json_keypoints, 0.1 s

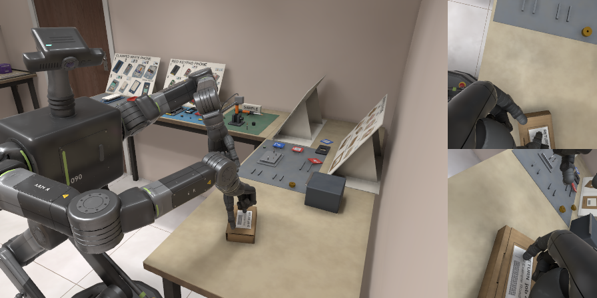R 489 192 50, 21 -5 -98, -10 99 -7, 51, tips 15 2 125, 15 92 125, 6 43 74, -10 40 66, -22 39 59. L 428 286 160, 71 -34 -62, 40 -53 75, 15, tips 15 -26 124, 16 -67 126, 6 -44 74, -10 -40 66, -21 -39 59. Base. Camera 836 -494 633, -46 78 -43, 86 51 0
{"right": {"points": [464.6, 197.9, 167.5, 493.1, 156.8, 52.8, 485.7, 227.1, 47.7], "thumb": [15.3, 1.7, 124.7], "index": [14.5, 91.8, 125.3], "middle": [6.2, 43.4, 74.3], "ring": [-9.7, 40.1, 66.1], "little": [-21.6, 39.4, 59.2]}, "left": {"points": [343.0, 326.6, 234.1, 434.7, 276.4, 172.7, 421.0, 294.8, 146.9], "thumb": [14.9, -25.9, 124.3], "index": [15.5, -67.3, 125.7], "middle": [6.4, -43.7, 74.0], "ring": [-9.5, -39.9, 66.0], "little": [-21.2, -39.1, 59.3]}, "base": [0.0, 0.0, 0.000]}

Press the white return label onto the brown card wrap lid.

{"right": {"points": [465.6, 196.7, 160.1, 493.9, 154.1, 45.9, 486.6, 224.2, 39.8], "thumb": [15.3, 1.3, 124.8], "index": [15.3, 91.9, 125.4], "middle": [6.1, 43.8, 74.3], "ring": [-10.2, 40.1, 66.2], "little": [-21.5, 39.5, 59.2]}, "left": {"points": [343.8, 327.1, 233.3, 435.5, 276.8, 172.1, 421.6, 295.3, 146.0], "thumb": [15.0, -25.7, 124.3], "index": [15.4, -67.6, 125.7], "middle": [6.4, -43.6, 73.4], "ring": [-9.5, -39.8, 65.9], "little": [-21.1, -39.2, 59.2]}, "base": [-0.1, 0.0, 0.000]}
